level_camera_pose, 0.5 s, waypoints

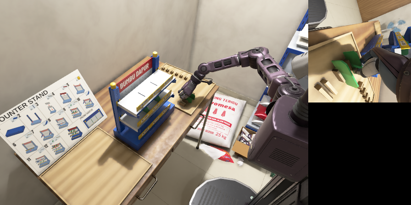R 174 832 856, -36 89 28, -48 8 -88, 1, tips 13 31 105, 18 44 105, 4 45 105, -11 41 103, -23 42 91. Base. Camera 873, 0 72 70, 100 0 0
R544708464464589528452508412001t500500500i500500500m500500500r500500500l500500500 B500500500

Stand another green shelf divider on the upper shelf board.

R543699464464589528452508412000t500508498i500494498m500498500r501498499l500498501
